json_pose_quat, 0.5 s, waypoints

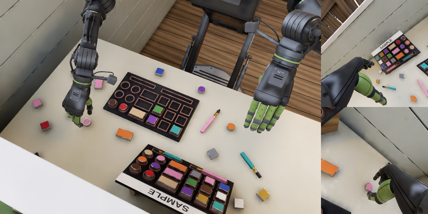R 664 -245 43, 1 0 -100, 100 2 1, 24, tips 15 20 125, 15 74 125, 6 44 74, -10 40 66, -22 39 59. L 529 262 293, 0 0 -100, -100 0 0, 96, tips 15 12 123, 21 -106 124, 4 -106 125, -13 -107 122, -28 -104 102. Base. Camera 1008 226 965, -47 -24 -85, -45 89 0
{"right": {"position": [0.664, -0.245, 0.043], "rotation": [0.002, 0.701, 0.713, 0.002], "gripper": 0.024, "thumb": [0.015, 0.020, 0.125], "index": [0.015, 0.074, 0.125], "middle": [0.006, 0.044, 0.074], "ring": [-0.010, 0.040, 0.066], "little": [-0.022, 0.039, 0.059]}, "left": {"position": [0.529, 0.262, 0.293], "rotation": [0.001, 0.707, -0.707, 0.000], "gripper": 0.096, "thumb": [0.015, 0.012, 0.123], "index": [0.021, -0.106, 0.124], "middle": [0.004, -0.106, 0.125], "ring": [-0.013, -0.107, 0.122], "little": [-0.028, -0.104, 0.102]}, "base": [0.000, 0.000, 0.000]}

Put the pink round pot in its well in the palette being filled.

{"right": {"position": [0.664, -0.245, 0.020], "rotation": [0.000, 0.702, 0.712, 0.004], "gripper": 0.016, "thumb": [0.015, 0.026, 0.125], "index": [0.015, 0.069, 0.125], "middle": [0.007, 0.044, 0.073], "little": [-0.021, 0.040, 0.058]}}
